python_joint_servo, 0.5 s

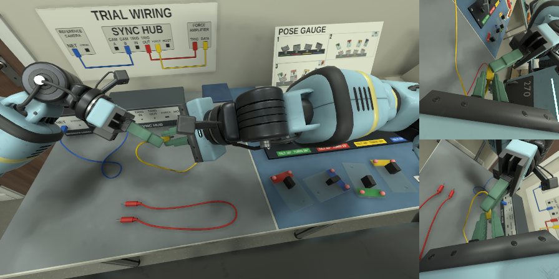R joints 113 35 -86 129 -127 46 -14, 436 46 177, 37 76 -54, 68 19 71, 11. L joints 85 39 -49 105 -61 80 1, 436 74 173, -32 -79 -53, -70 -18 69, 15. Torso joints 409. Base. Head -8 50. Camera 188 -10 460, 63 -9 -77, -14 -99 0
right.servo_j([1.966, 0.615, -1.505, 2.256, -2.214, 0.799, -0.253])
right.gripper.move(0.011)
left.servo_j([1.487, 0.687, -0.853, 1.825, -1.073, 1.394, 0.021])
left.gripper.move(0.015)
torso.move(0.409)
base.move(0.000, 0.000, 0.000)
head.move(-0.136, 0.880)

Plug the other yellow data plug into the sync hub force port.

right.servo_j([1.970, 0.621, -1.501, 2.265, -2.209, 0.802, -0.251])
right.gripper.move(0.028)
left.servo_j([1.487, 0.687, -0.854, 1.824, -1.075, 1.393, 0.022])
left.gripper.move(0.000)
